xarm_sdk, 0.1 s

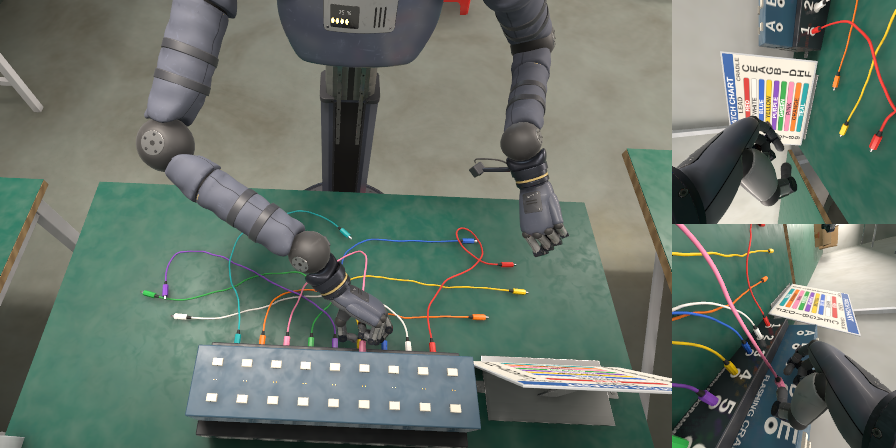R 594 25 935, 65 -1 -76, 2 100 0, 9, tips 17 29 106, 18 64 108, 7 43 69, -10 42 61, -22 40 54. L 384 409 976, 20 67 -72, -96 28 0, 9, tips 18 -29 106, 18 -64 107, 7 -43 74, -10 -40 66, -21 -39 59. Base. Camera 791 -37 1760, -49 1 -87, -2 100 2
right.set_servo_cartesian([594.0, 25.1, 934.8, -179.8, 40.7, 179.2])
right.set_gripper_position(82)
right.move_thumb(17.1, 29.3, 106.4)
right.move_index(17.7, 64.4, 108.1)
right.move_middle(6.6, 42.6, 69.1)
right.move_ring(-9.9, 41.8, 60.5)
right.move_little(-21.7, 40.1, 54.1)
left.set_servo_cartesian([384.4, 408.6, 976.3, -179.8, 43.9, -106.2])
left.set_gripper_position(84)
left.move_thumb(17.5, -29.3, 106.4)
left.move_index(17.6, -64.1, 107.4)
left.move_middle(6.6, -43.3, 73.8)
left.move_ring(-10.2, -40.1, 65.9)
left.move_little(-21.5, -38.7, 59.4)
base.move(0.0, 0.0, 0.0)

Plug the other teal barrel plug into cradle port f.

right.set_servo_cartesian([575.0, 15.4, 951.7, -179.8, 40.7, 179.1])
right.set_gripper_position(86)
right.move_thumb(17.1, 29.0, 107.1)
right.move_index(17.7, 64.6, 108.1)
right.move_middle(6.6, 43.8, 73.3)
right.move_ring(-9.9, 40.0, 65.1)
right.move_little(-21.5, 38.8, 58.5)
left.set_servo_cartesian([382.8, 403.0, 975.1, -179.8, 43.9, -106.4])
left.set_gripper_position(87)
left.move_thumb(17.5, -29.1, 106.4)
left.move_index(17.3, -64.0, 107.2)
left.move_middle(6.6, -43.4, 74.0)
left.move_ring(-10.2, -40.1, 65.8)
left.move_little(-20.7, -38.6, 59.7)
base.move(-0.1, 0.0, 0.0)
